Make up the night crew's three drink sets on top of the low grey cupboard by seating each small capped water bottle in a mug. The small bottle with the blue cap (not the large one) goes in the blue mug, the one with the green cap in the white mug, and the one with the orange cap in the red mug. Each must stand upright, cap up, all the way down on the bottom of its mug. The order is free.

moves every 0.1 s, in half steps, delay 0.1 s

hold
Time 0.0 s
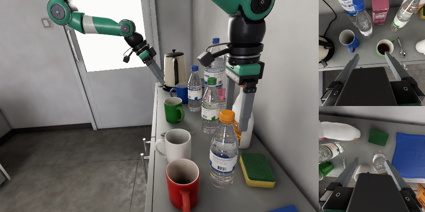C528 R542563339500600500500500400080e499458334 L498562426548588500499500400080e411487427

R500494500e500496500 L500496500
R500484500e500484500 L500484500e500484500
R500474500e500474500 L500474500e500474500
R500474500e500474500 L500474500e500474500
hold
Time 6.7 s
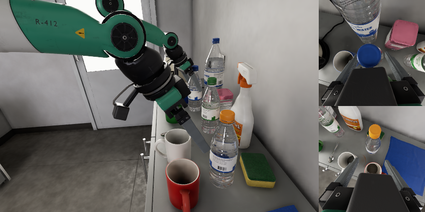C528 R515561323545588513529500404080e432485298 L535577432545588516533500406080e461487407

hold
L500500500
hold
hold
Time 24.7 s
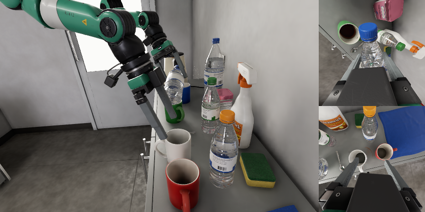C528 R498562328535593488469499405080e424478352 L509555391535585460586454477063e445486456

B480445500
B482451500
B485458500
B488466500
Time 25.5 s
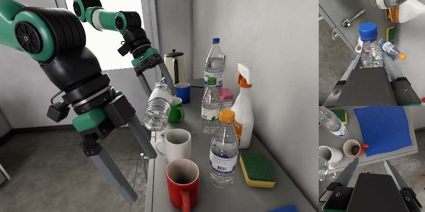C528 R487562298535593488469500405080e413478322 L498555362535585460586454477063e435486427

hold
L507494514501498496500
L517490529505496491500
L533482563512494480500
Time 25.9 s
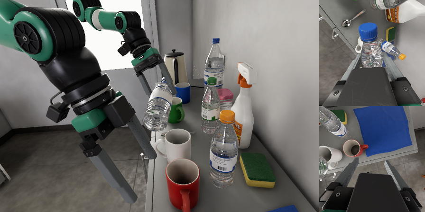C528 R488562298535593488469500405080e413478322 L499555364536585461585453477063e434486427

L546476591520492470500
L550468613526490466500
L548462621531490463500
L543460624534490466500
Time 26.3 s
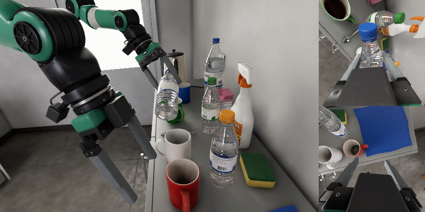C528 R488562298535593488469500405080e413478322 L507551379552582474578443474063e426483427

L537460622538490467500
L532460619539490469500
R502500501 L529462616541490472500
R508500502500496500500 L525464613542492476500
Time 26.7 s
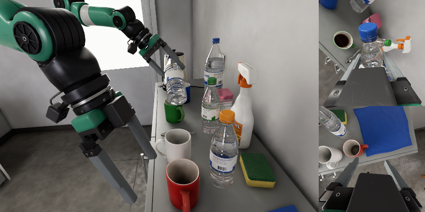C528 R488562299535593488469500405080e413478322 L512545400567574496568437463063e418480425

R519502507499490498500 L522468610545492479500
R532502513499484496500 L521474605546494483500
R542504520499478496500 L518480600547494486500
R549504526499474496500 L519486596548494490500
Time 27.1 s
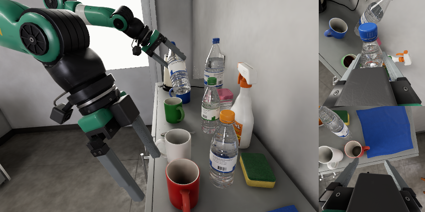C528 R491562300537592490476500403080e415480319 L515541415572568514564441452063e414479418

R554502531499474496500 L518490594548496492500
R552502537500472494500 L521498593549496497500
R552502539500472494500 L521504591548496500500
R550500545500472494500 L524510589548498505500
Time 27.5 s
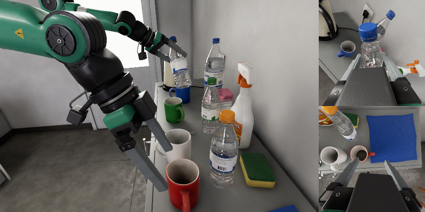C528 R501562306542591496492499400080e418482313 L519541431573559535565456438063e416481411

R550500547502472494500 L524514587547498509500
R549498550502472494500 L524518587546500513500
R546498554502472494500 L524520587546500514500
R544498558502472494500 L525524590545500518500
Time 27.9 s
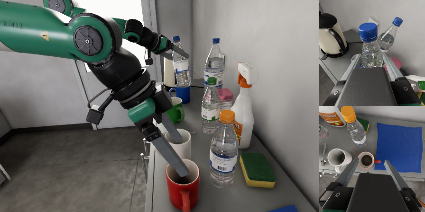C528 R507562313544590502506500400080e424485308 L522544444570553547567475430063e424485405

R540498560502472494500 L524524587542500520500
R535498555501476496500 L519520574535500518500
R525498544501482496500 L513514553523502515500
R517498529501488498500 L506508531514500510500
